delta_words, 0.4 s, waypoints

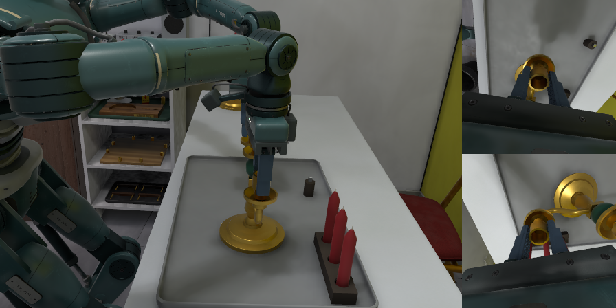R 61 332 626, 0 100 1, -10 -1 100, 29. L 60 332 856, 0 100 0, 100 0 0, 29. Base. Camera 519, 1 41 91, 100 -4 0

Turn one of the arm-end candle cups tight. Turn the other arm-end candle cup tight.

R right 1 near 1 cw 51 close 8 L down 1 away 1 cw 51 close 8 B500500500
